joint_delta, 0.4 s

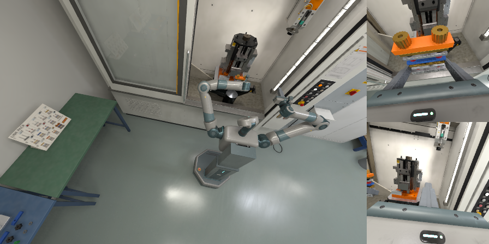R joints 153 53 -75 136 -104 97 80, 426 -237 674, 100 0 -5, 0 -100 0, 0. L joints 145 29 -88 113 -84 92 84, 527 82 555, 77 0 -64, 0 -100 0, 110. Torso joints 686. Base. Camera -580 463 1460, 52 6 -85, 20 -98 5

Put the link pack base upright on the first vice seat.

R501499501501501501502501 L504501502502499501501475 B544398498
